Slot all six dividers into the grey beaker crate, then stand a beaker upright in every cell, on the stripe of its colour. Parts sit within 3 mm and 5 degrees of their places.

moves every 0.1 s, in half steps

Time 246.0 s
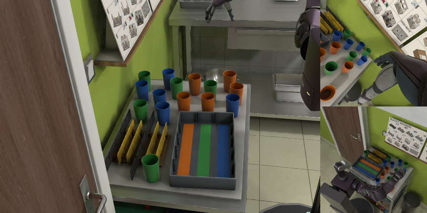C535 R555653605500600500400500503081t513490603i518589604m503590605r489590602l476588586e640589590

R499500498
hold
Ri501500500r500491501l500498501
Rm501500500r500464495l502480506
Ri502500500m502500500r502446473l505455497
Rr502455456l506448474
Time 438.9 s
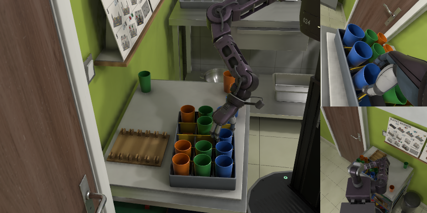C535 R545712494500600500413500451047t513509604i520569605m505568605r492534548l482534544e549633562

R502500499
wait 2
Rt500508499i500496500m500496499
Rt500499500i500499500m500499500
Rt500498500i500502500m500502500
Rt500496500i500504500m500504500
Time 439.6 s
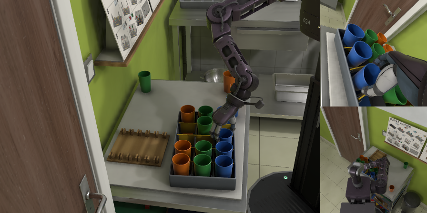C535 R545712494500600500413500451051t513506604i520570605m505569605r492534548l482534544e549633562

Rt500491500i500511500m500511500r500500502l500500501
Rt500489500i500513500m500513500r500500503l500500503
Rt500492500i500509500m500510500r500499503l500499503
Rt500497500m500504500r500500505l500500501
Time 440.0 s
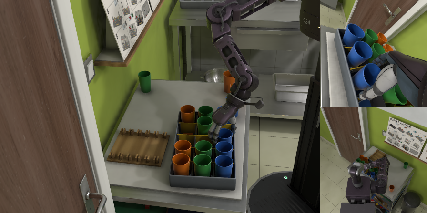C535 R545712494500600500413500451074t512496604i520582605m505582605r492533551l482533546e549633562

Rl501499502
Rl501499502
R503490501r500500502
R501474502l500500502
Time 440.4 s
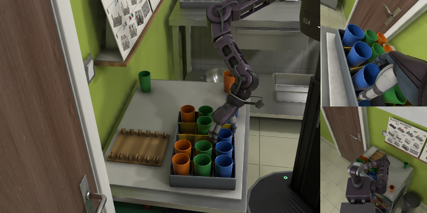C535 R545711494500600500413500451073t512496604i520582605m505582605r492534555l483532548e548633562

R488462521500504500500
R469462552500510500500
R451472580500516500500e478468570
R443484595502518499500
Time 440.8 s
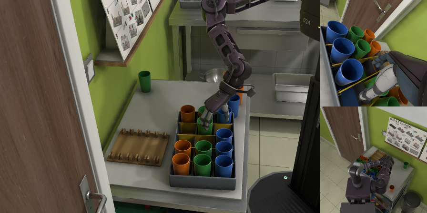C535 R538704506500600499409500458073t512496604i520582605m505582605r492534556l482533550e545628571

R437492600502518499500
R438496600500518500500e494484587
R438496600500520500500e499482582
R438496598503520501500e503484578
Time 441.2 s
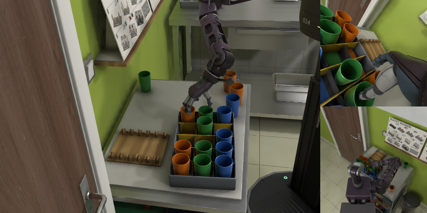C535 R525703526500600500404500470073t512496604i520582605m505582605r492534556l482533550e543624589

R438496598503520501500e508484578
R438496598500518500500e511486570
R438498600500518500500e514486568
R439498601500520500500e516490563
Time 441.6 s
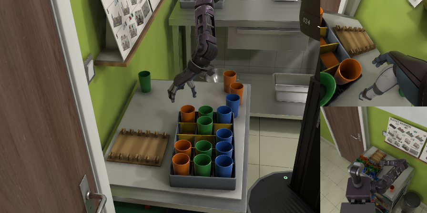C535 R512703546501600500401501483073t512496604i520582605m505582605r492534556l482533550e545621604

R438496600501520502500e517486560
R438496600501520502500e518492553
R438496600500518500500e517488545
R438494600500518500500
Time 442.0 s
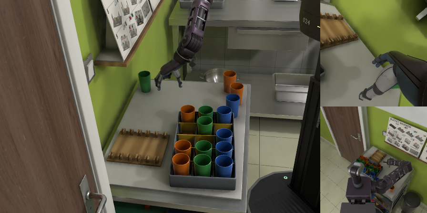C535 R499703567501600500400501496073t512496604i520582605m505582605r492534556l482533550e549618614

R438496600501518502500
R438496600501520502500e517508532
R438496600502520499500
R438496600500520500500
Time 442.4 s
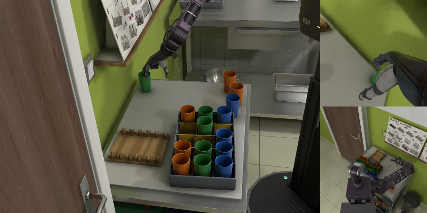C535 R486702587501600500400501510073t512496604i520582605m505582605r492534556l482533550e552619620

R439496597501518502500
R441496596501518502500
R452504578501516502500
R471518547
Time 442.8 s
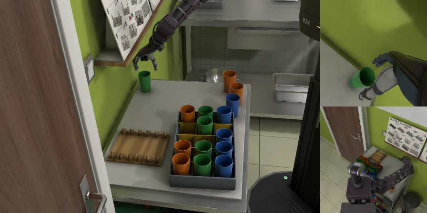C535 R475703605500600500402500521073t512496604i520582605m505582605r492534556l482533550e551621619

R487522519501504502500
R498512505
hold
R504498498
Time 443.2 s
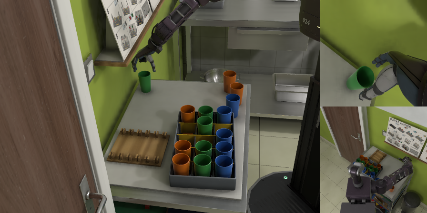C535 R474705606500600500402500522073t512496604i520582605m505582605r492534556l482533550e551624617

hold
R503502496t500505500i500495500m500495500
R499518494
R498534490501500497500i500495500m500495500
R498536492t500504500i500495500m500495500
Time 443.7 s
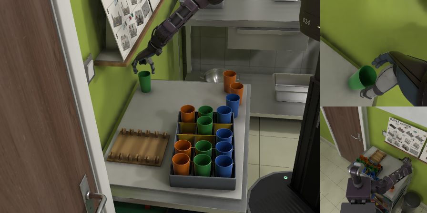C535 R473708606500600500402500522065t513501605i520578605m505578605r492534556l482533550e550627614

R500528496500500500500t500505500i500495500m500495500
Ri500495500m500495500
R504504500t500504500i500495500m500495500
Rt500504500i500495500m500495500
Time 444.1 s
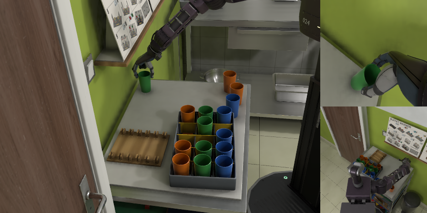C535 R473713605501600500402501522054t513506605i520572605m505572605r492534556l482533550e550630612

Rt500504500i500495500m500495500
Rt500504500i500495500m500495500
Rt500505500i499498500m500498500
Rt500511500i499496500m500496499r500500498l500501499
Rt501517498i499494499m500494498l500500498
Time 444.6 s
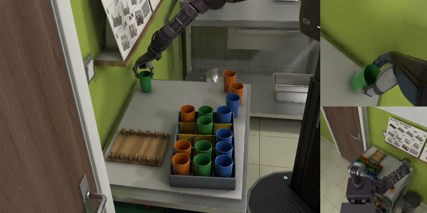C535 R473713605501600500402501522048t513508605i520568605m505569605r492534555l482533549e550630612

Rr500500497
R505490497t501516498i500492499m500492498l501500498
R510474498r500500498l501501498e501470515
R534468493r500500498e507456539
